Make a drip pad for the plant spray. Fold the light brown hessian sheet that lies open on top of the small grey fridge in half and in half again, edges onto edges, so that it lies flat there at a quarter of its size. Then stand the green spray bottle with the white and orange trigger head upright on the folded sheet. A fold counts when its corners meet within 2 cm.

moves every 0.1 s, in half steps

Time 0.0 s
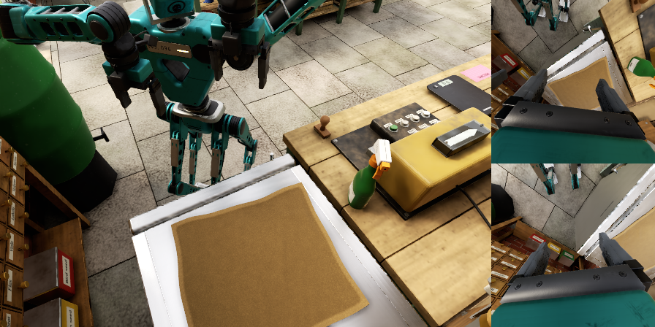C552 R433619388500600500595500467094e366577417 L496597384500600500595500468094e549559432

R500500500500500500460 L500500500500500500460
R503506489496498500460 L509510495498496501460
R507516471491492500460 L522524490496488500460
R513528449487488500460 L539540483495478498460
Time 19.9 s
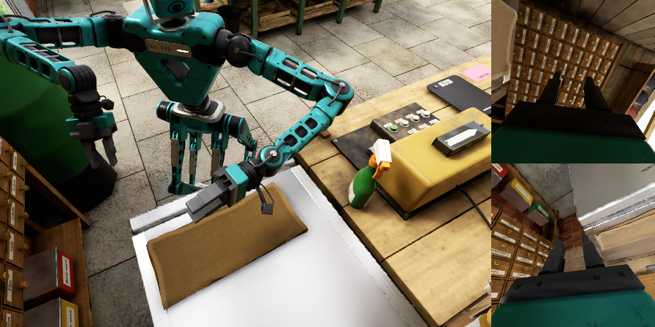C552 R405644361506588453599500512035e341588428 L468631316424499435520404478045e560631406

L438560449615470576500
L443568463606468561500e447524445
L456570474594466542500e450512450
L473566483581464527500e455502456
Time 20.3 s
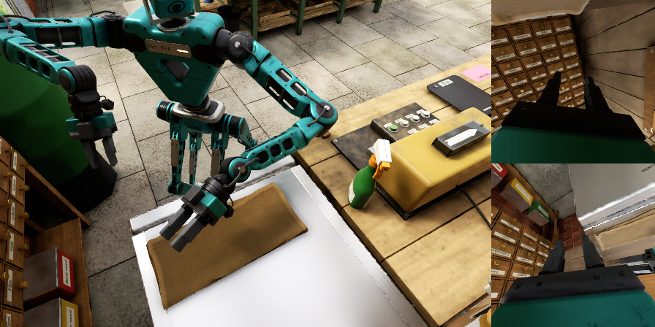C552 R405644361506588453599500512035e341588428 L455646307437522425567465434045e548637393

L489560492570460516500e463490461
L505554497562456509500e467484465
L516544500554454503500e468480467
L523536505546454497500e469478469
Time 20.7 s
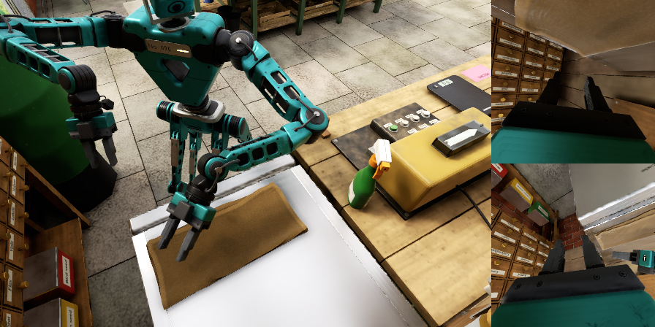C552 R405644361506588453599500512035e341588428 L455657306459554427587501451045e540634385

L529530512541454496500e471478472
L532522517536454494500e473478476
L536512519530454493500e474476478
L537506521525454491500e475476479
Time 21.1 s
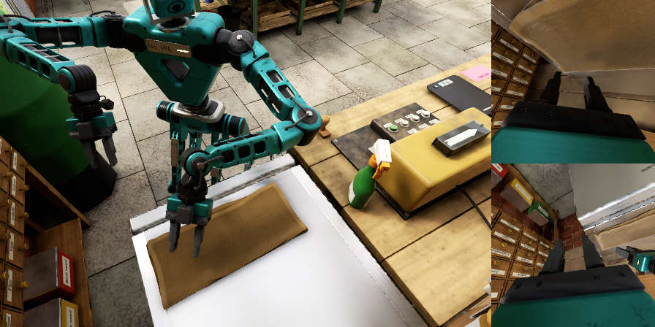C552 R405644361506588453599500512035e341588428 L462662310486574435599507486045e535629380

L536500524521456489500e476476481
L534494525517460489500e477478483
L534490525514464488500e481476485
L533486523509466488500e482476487
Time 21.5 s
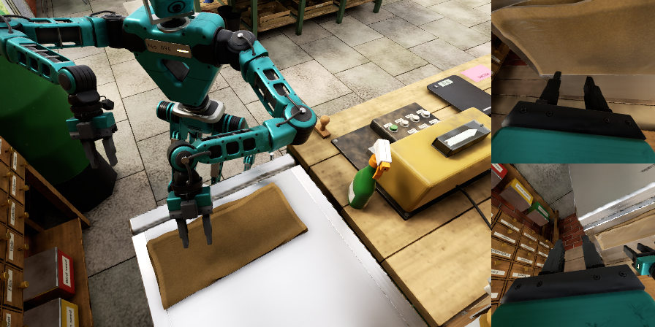C552 R405644361506588453599500512035e341588427 L470661315511583445598498518045e530624376

L529484520508468489500e485478490
L525484521506472490500e486484492
L521484518503478489500e490486494
L518486515502482492500e490486494
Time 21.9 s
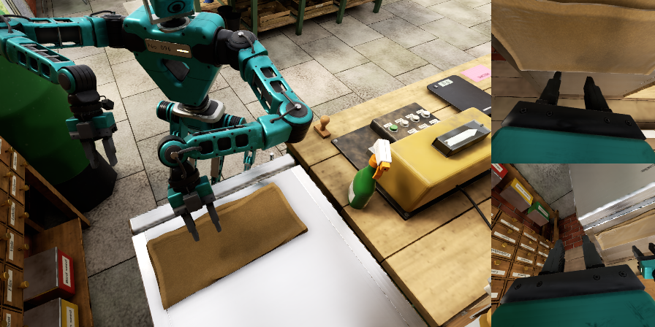C552 R405644361506588453599500512035e341588427 L475658320529583452592490538045e527620374

L515488510502484495500
L510490506500490496500
L505494504501494497500
hold
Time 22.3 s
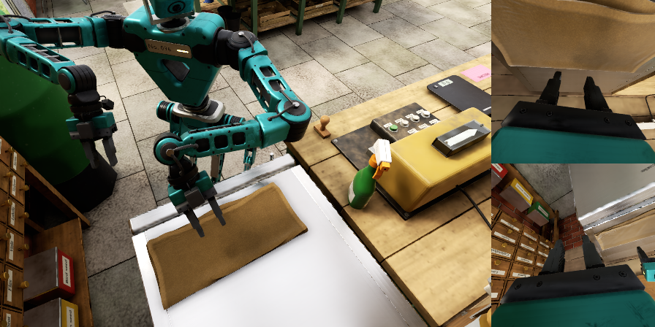C552 R405644361506588453599500512035e341588428 L478655321536582456588486546045e526619374

hold
L483506489
L462510477
L444516464
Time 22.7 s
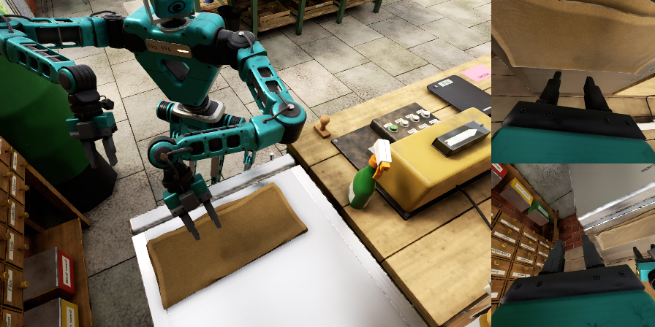C552 R405644361506588453599500512035e341588428 L474657319536582456588486546045e521619372

L432518455499500498500
L424520453e410498481
L423518451
L423516451
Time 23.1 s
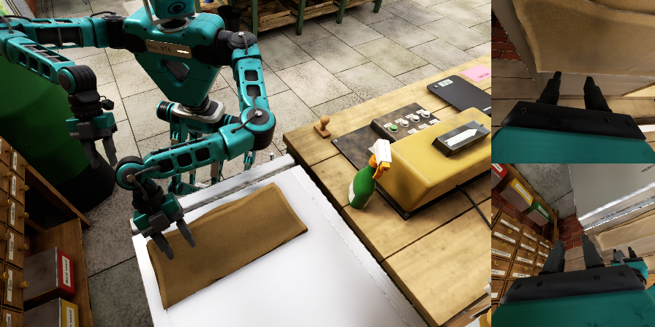C552 R405644361506588453599500512035e341589428 L458661309537582456587485546045e502619368

L427516453
L438516461
L454512470
L475504484
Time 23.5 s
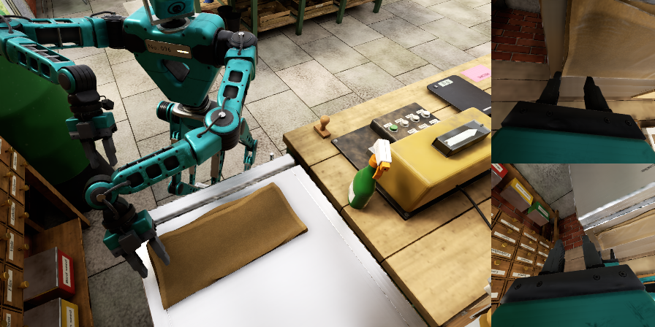C552 R405644361506588453599500512035e341588428 L445664300537582456587485546045e483620369

hold
L499500498
hold
hold
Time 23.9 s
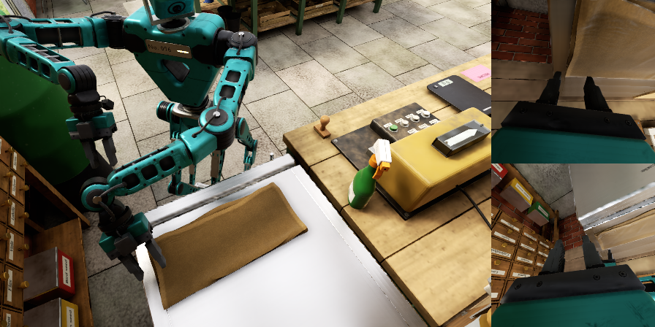C552 R405644361506588453599500512035e341589428 L444664300536582456588486546045e481620370

L500514500
L502528499
L502538499500502500500
L500540500
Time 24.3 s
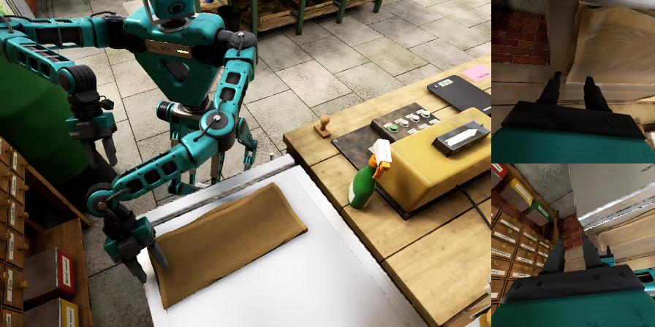C552 R405644361506588453599500512035e341589428 L444671300536582456588486545045e481623370

L500534500
L500522500
L500512500
hold
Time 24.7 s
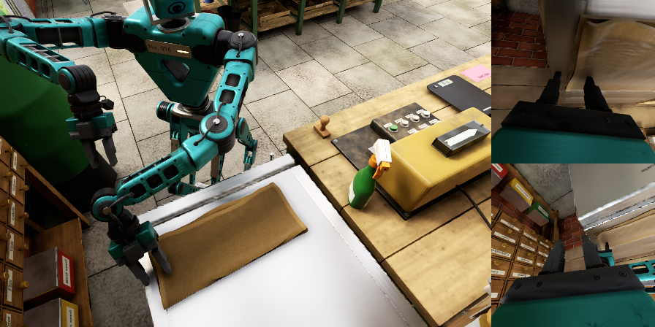C552 R405644361506588453599500512035e341589428 L444675299536582455588486545045e481625370

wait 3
L500502500
L500504500
hold
L501502502
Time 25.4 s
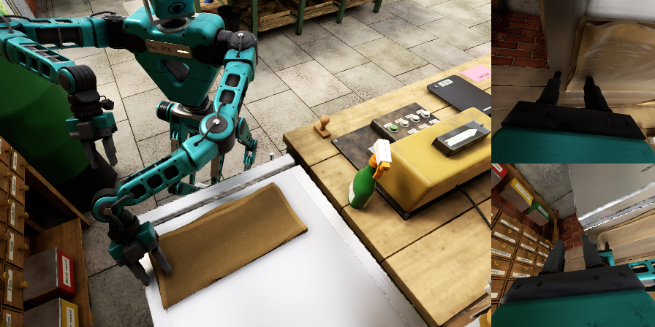C552 R405644361506588453599500512035e341589428 L444676299536582455588486545045e481626370

L501504502
L500504500
hold
L501502502500500500489
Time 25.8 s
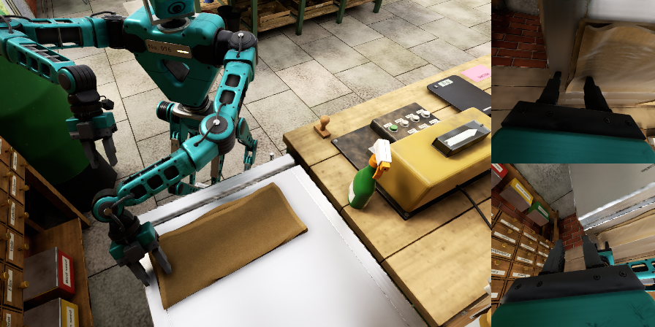C552 R405644361506588453599500512035e341589428 L444676300536582455588486545045e481626370

L506502503
L511500503500500500477
L510500506
L510502506500500500490
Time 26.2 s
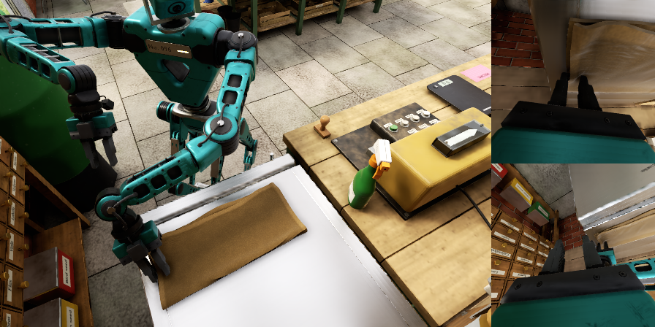C552 R405644361506588453599500512035e341589428 L445676301536582455588486545022e484626370

L510504506500500500490
L510506506501500502491
L512508505501500502494
L509508504502498499495
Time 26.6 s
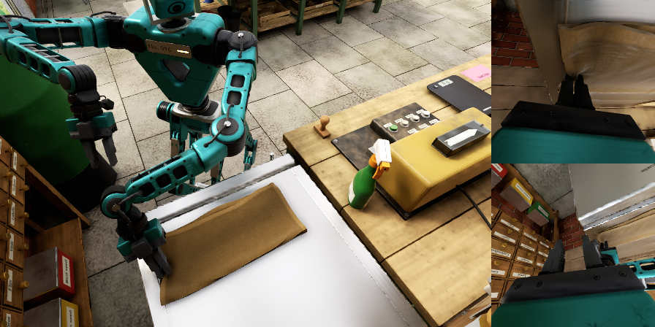C552 R405644361506588453599500512035e341589428 L447676302535582455588487545008e488627369

L505506502502498499500
hold
hold
L515488506500500500500
